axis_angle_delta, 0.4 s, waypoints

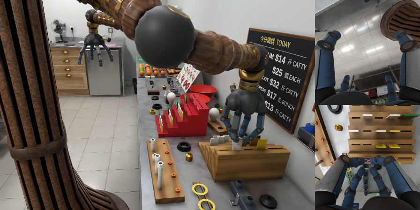R 526 -554 190, 0 0 -100, 35 -94 0, 29, tips 0 -24 178, 24 0 179, 0 24 179, -24 0 179. L 299 503 278, 0 0 -100, 0 -100 0, 195, tips 0 110 179, 110 0 179, 0 -110 179, -110 0 179. Base. Camera -86 -1006 602, 46 79 -39, 87 -50 2

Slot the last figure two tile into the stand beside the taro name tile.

right position: 0.0 0.1 -2.6; rotation: 0.77 0.57 0.31 0.1; gripper: 1.6; thumb: 0.0 0.6 0.0; index: -0.9 0.0 -0.1; middle: 0.0 -0.7 0.0; ring: 0.7 0.0 0.0
left position: 0.0 0.0 0.0; rotation: -0.72 -0.70 0.00 0.1
base: 0.0 0.0 0.0
